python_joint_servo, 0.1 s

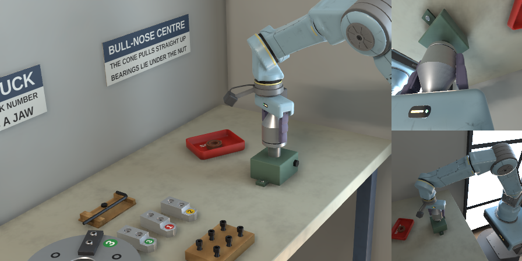R joints -23 34 -41 92 4 75 72, 585 -36 110, 0 1 -100, 88 -47 0, 57. Torso joints 423. Camera -91 1119 680, 56 -73 -39, -80 -59 -5
arm.servo_j([-0.401, 0.597, -0.720, 1.598, 0.065, 1.312, 1.261])
arm.gripper.move(0.057)
torso.move(0.423)

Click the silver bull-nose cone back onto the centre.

arm.servo_j([-0.401, 0.598, -0.718, 1.599, 0.059, 1.313, 1.256])
arm.gripper.move(0.048)
torso.move(0.422)
